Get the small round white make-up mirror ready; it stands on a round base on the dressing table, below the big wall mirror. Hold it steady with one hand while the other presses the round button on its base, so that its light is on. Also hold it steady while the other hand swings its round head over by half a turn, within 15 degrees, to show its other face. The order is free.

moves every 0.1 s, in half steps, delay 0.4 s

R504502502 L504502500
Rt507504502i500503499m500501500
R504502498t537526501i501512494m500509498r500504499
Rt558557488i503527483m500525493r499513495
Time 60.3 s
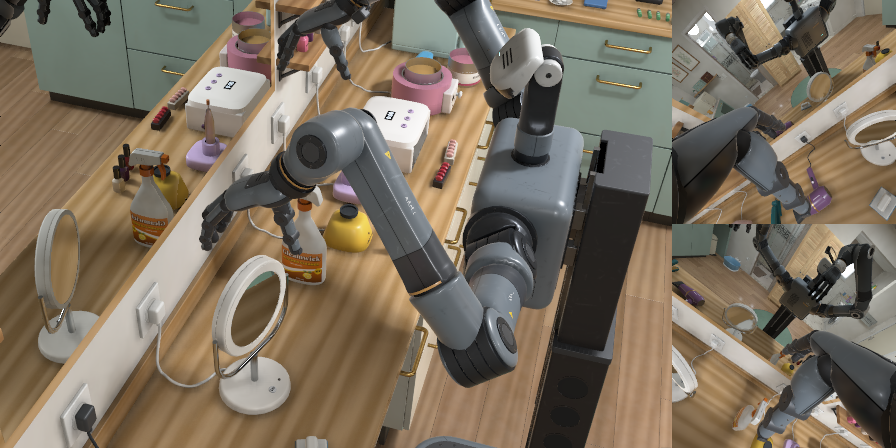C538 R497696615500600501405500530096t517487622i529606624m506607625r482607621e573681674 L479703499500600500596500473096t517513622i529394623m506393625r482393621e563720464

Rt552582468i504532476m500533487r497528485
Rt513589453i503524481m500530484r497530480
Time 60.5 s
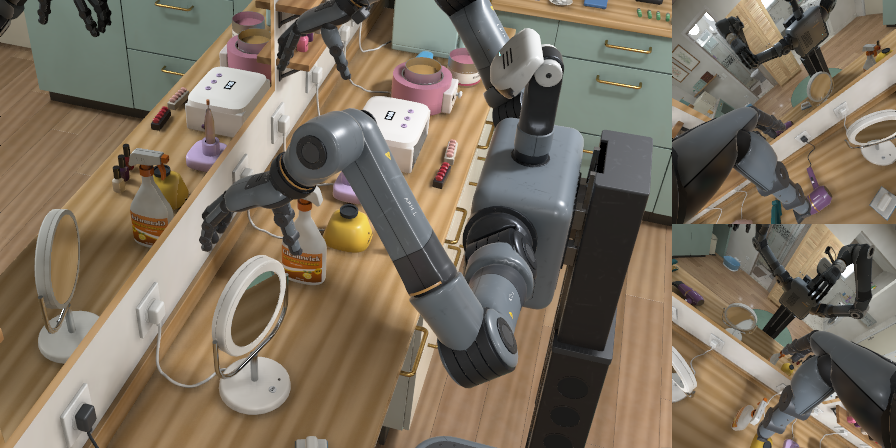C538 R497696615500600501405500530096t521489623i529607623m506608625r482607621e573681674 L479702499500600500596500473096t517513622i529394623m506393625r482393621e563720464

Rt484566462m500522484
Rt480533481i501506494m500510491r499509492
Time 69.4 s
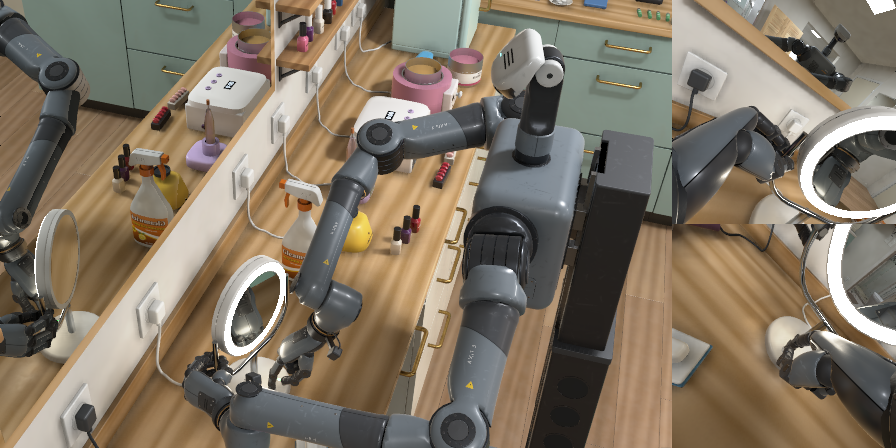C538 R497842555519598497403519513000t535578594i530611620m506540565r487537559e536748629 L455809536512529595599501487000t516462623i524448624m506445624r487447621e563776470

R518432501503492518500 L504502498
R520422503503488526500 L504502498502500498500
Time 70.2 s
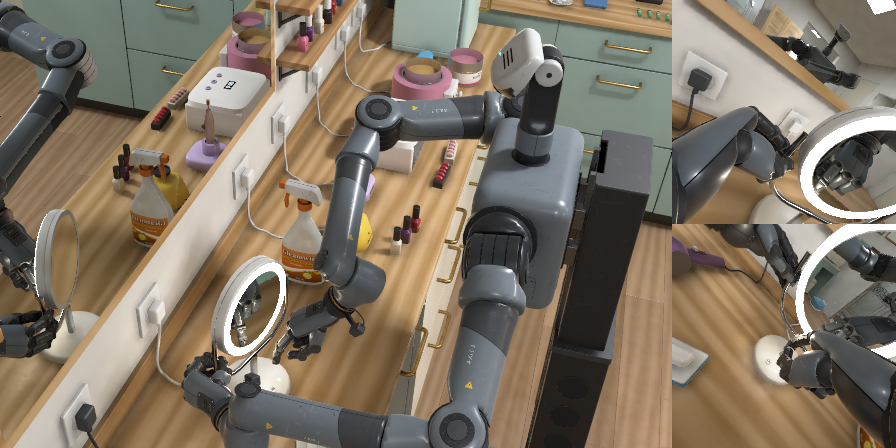C538 R500818558496600500400496502000t535578594i529609620m506540565r487537559e534731637 L455809536512528595599501487000t516462623i524448624m506445624r487447621e563776471

R499416514499488520500 Lt507461477i498519490r501509495
R485422519499488516500
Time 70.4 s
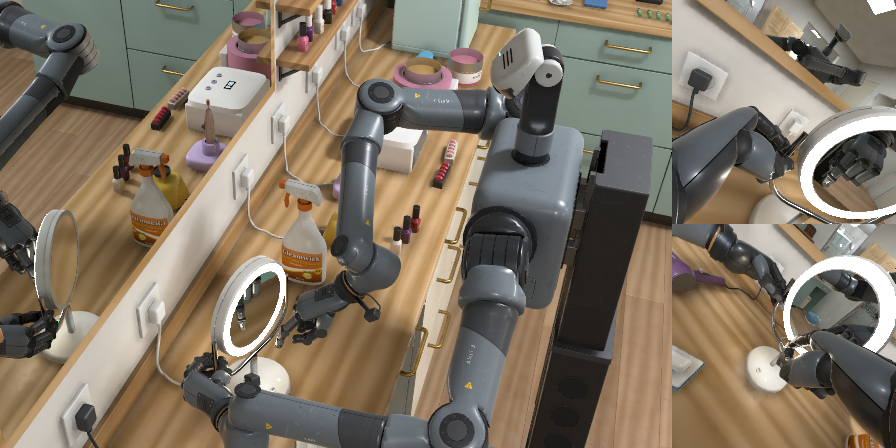C538 R500809559486599499401486496000t535578594i529609620m506540565r487537559e535724640 L455809536512528595599501487000t516462623i524448624m506445624r487447621e563776471

R471430526501490510500
R460448530500492506500 L504502498
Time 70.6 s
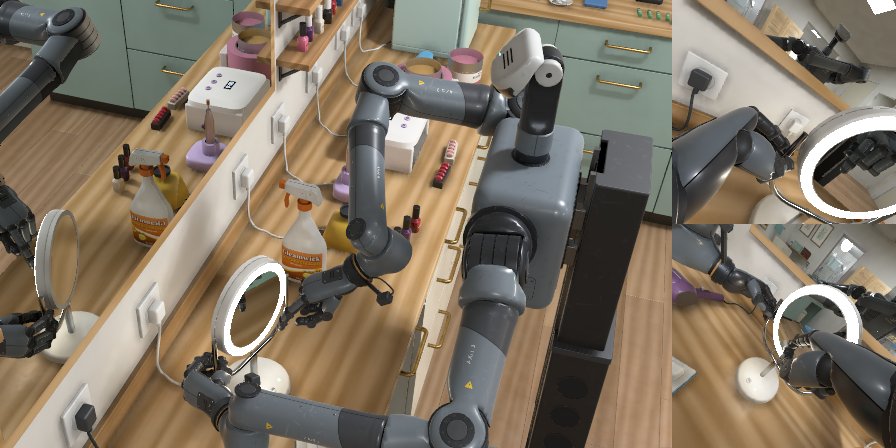C538 R501801561480598498402480492000t535578594i529609620m506540565r487537559e537716643 L455809536512528595599501487000t516462623i524448624m506445624r487447621e563776471

R452470533 Lt507461478r501508496
R446488535500498498500
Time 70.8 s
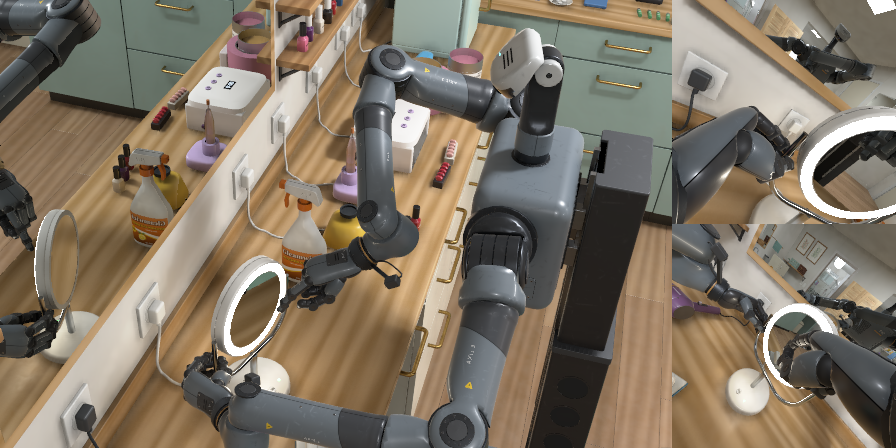C538 R499792562473596496405473488000t535578594i529609620m506540565r487537559e539710647 L455809536512528595599501487000t516462623i524448624m506445624r487447621e563776471

R442502535502498496500
R444518537502498494500
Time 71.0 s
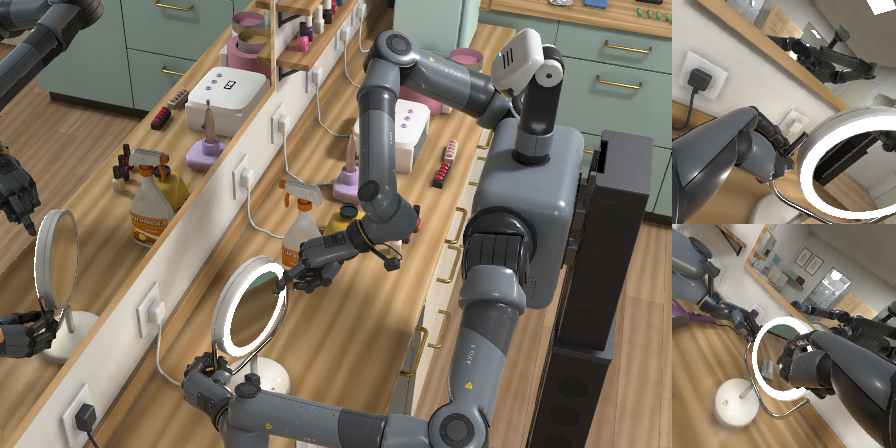C538 R494783566470595495406469484000t535578594i529609620m506540565r487537559e542706653 L455809536512528595599501487000t517462623i524448624m506445624r487447621e563776471

R448530535500496494500
R457540528500496494500i500501500
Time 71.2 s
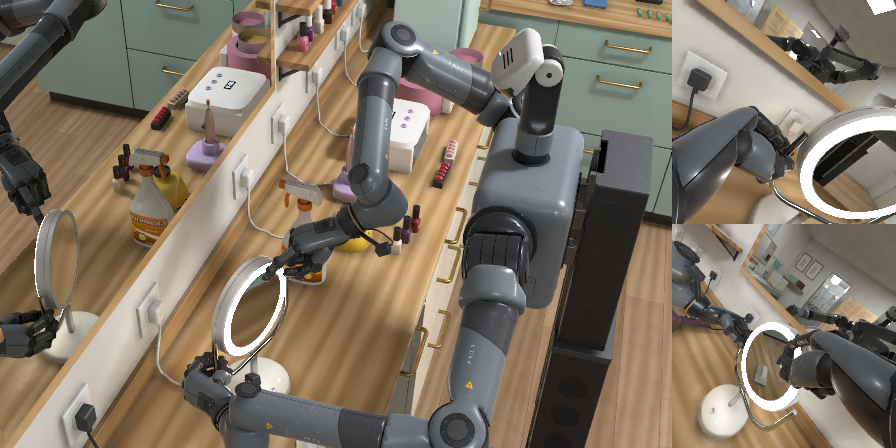C538 R490782569470595495406469483000t535578594i529609621m506540565r487537559e543706657 L455809536512528595599501487000t517462623i524448624m506445624r487447621e563776471

R469544522502498496500i500501500
R481540513502500496500i500501500
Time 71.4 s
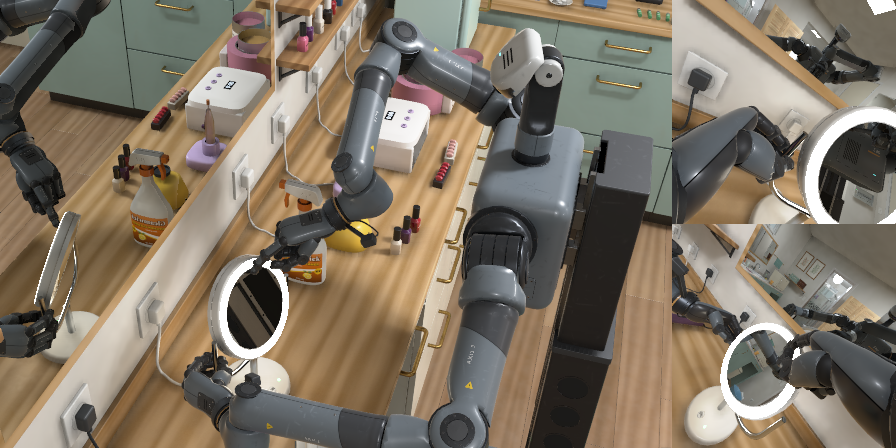C538 R483782573472596495406471482000t535578594i529609621m506540565r487537559e543708660 L455809536512528595599501487000t517462623i524448624m506445624r487447620e563776471

R490530505500500498500i500501500
R506510496
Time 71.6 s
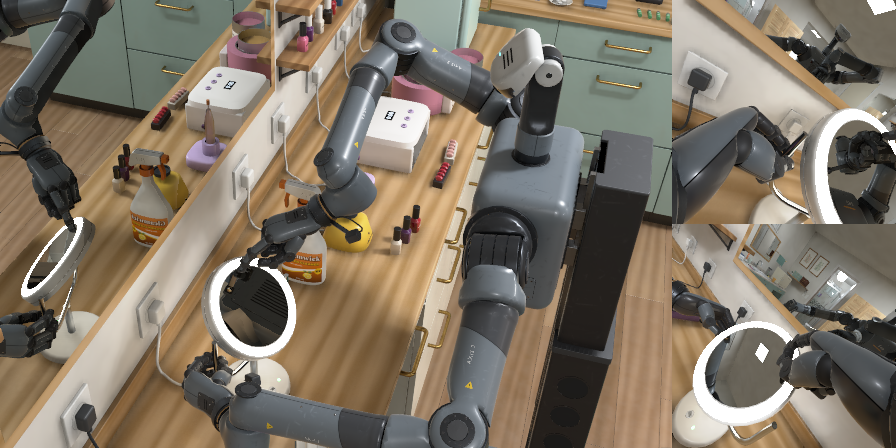C538 R477786577474596495406473480000t535578594i529609621m506540565r487537559e543710662 L455809536512528595599501487000t517462623i524448624m506445624r487447620e563776471

R523490487
R547476471500498502500
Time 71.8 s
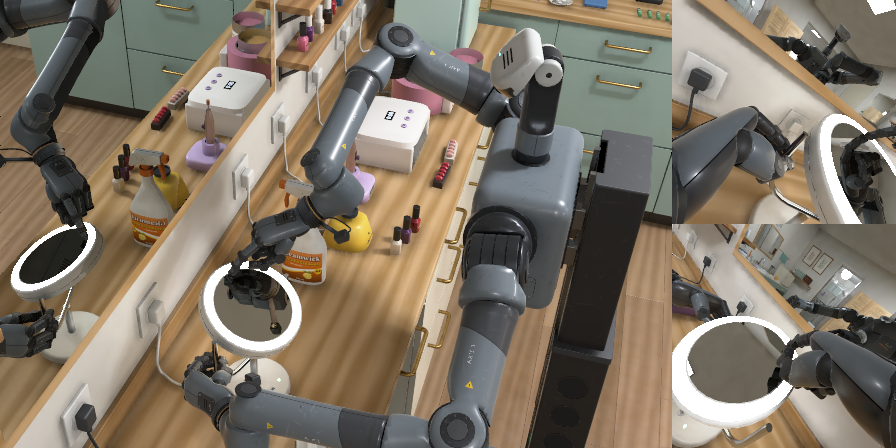C538 R474790580476597495405475479000t535578594i530610621m506540565r487537559e542713663 L455809536512528595599501487000t517462623i524448624m506445624r487447620e563776471

R566476458500496504500i500499500
R581488450498498508500
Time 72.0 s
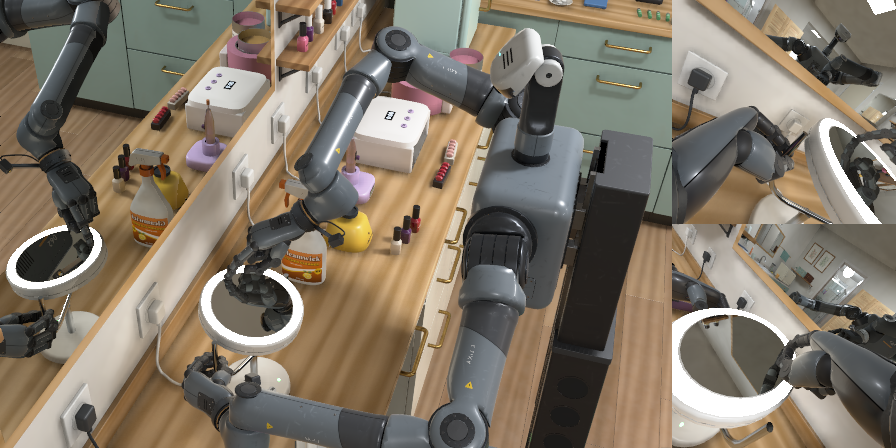C538 R474793580476597495405476479000t535578594i530611620m506540565r487537559e542714663 L455809536512528595599501487000t517462623i524448624m506445624r487447620e563776471

R587500447497498514500
R589510445497498516500
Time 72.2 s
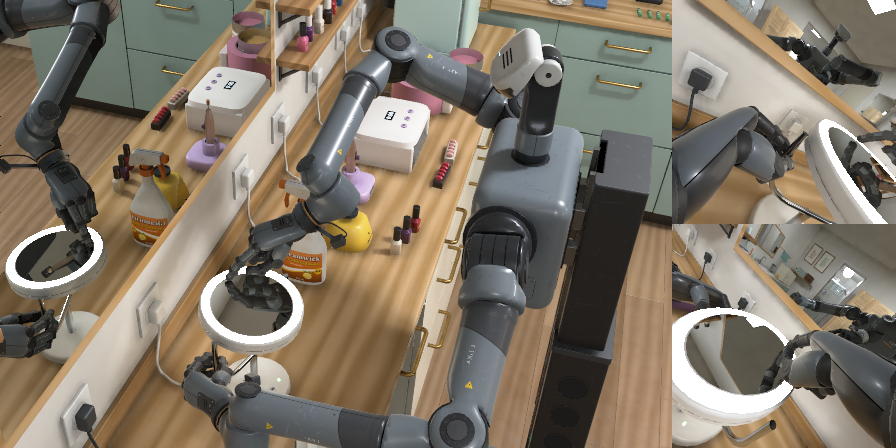C538 R478790577475597494406475479000t535578594i530611620m506540565r487537559e542712662 L455809536512528595599501487000t517462623i524448624m506445624r487447620e563776471

R589520447497500518500 Li499518491m500514493
R588538453497500520500
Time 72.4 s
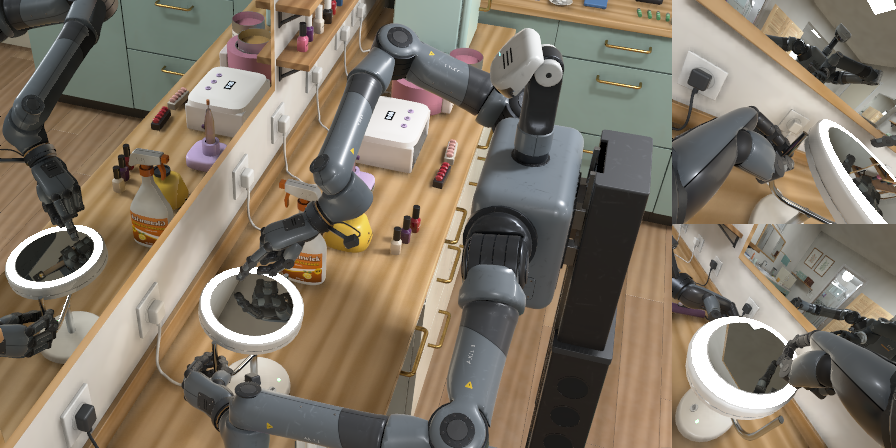C538 R484788574474596494406473478000t535578594i530610621m506540565r487537559e542710659 L455809536512528595599501487000t517462623i524448624m506445624r487447620e563776471

R578556460495500520500
R557576471495500518500
